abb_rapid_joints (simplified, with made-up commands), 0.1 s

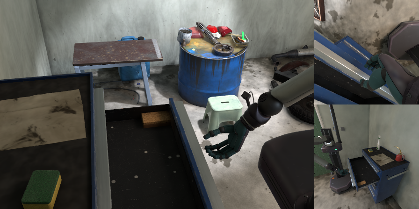R joints 40 87 42 103 -21 17 82, 441 173 832, -1 98 -18, 1 -18 -98, 40, tips 15 20 124, 21 74 125, 4 74 125, -13 75 121, -28 77 109. Torso joints 807. Camera -349 480 1593, 80 -13 -59, -17 -99 0
MoveAbsJ [40.4,87.4,42.4,102.7,-21.4,16.7,82.4], v10, fine, tool0;
g_MoveTo 39.7;
Set_thumb [14.9,19.5,124.2];
Set_index [20.6,74.1,125.1];
Set_middle [3.8,74.4,125.3];
Set_ring [-12.7,74.8,121.5];
Set_little [-27.7,77.1,109.1];
Set_torso [806.9];

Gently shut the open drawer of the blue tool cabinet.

MoveAbsJ [36.3,88.8,42.4,102.0,-19.9,13.9,84.1], v200, fine, tool0;
g_MoveTo 40.1;
Set_thumb [14.7,19.2,124.0];
Set_index [20.6,74.2,125.0];
Set_middle [3.8,74.5,125.3];
Set_ring [-12.7,74.6,121.4];
Set_little [-27.6,77.0,109.1];
